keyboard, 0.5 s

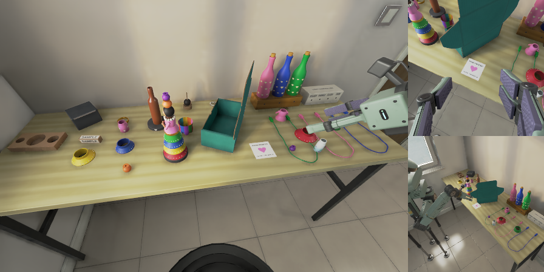R 287 256 315, -35 75 57, 84 -2 54, 72. Base. Camera 547, 0 69 72, 100 0 0

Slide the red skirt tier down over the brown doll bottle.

> d47 f51 w88 i1 e38 l1
